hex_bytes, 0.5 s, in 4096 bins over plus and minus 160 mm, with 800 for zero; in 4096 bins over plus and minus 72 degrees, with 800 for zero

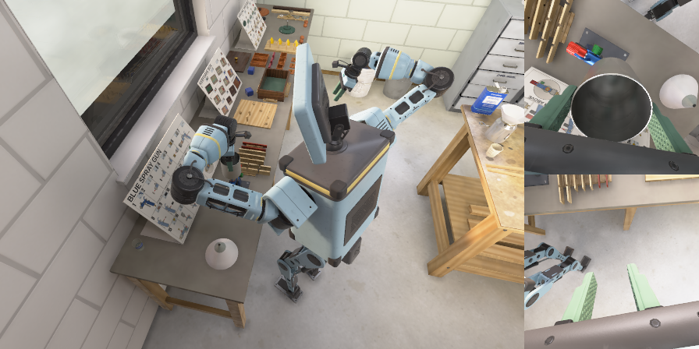R 359 857 1135, -33 94 3, 5 -1 100, 40. L -133 959 809, 1 100 1, 7 1 -100, 86. Base. Camera 2079, 0 79 61, 100 -1 0

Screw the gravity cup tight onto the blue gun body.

800800800800800800A1F8098068027F97FAE554DA800800800
